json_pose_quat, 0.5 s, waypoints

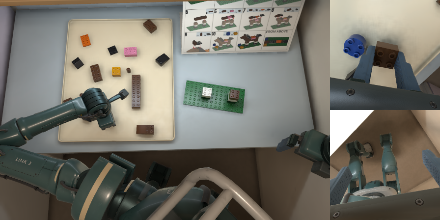R 316 -169 376, 0 0 -100, 0 -100 0, 110. L 244 376 40, 1 0 -100, -69 -73 -1, 31. Base. Camera 112 84 1028, 24 12 -96, 45 -89 0
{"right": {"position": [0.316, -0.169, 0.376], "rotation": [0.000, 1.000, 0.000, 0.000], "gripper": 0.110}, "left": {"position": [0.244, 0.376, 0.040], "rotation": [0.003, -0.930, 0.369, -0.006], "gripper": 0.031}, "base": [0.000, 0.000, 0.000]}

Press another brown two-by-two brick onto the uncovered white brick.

{"left": {"position": [0.405, 0.268, 0.091], "rotation": [0.004, -0.870, 0.493, -0.006], "gripper": 0.020}}
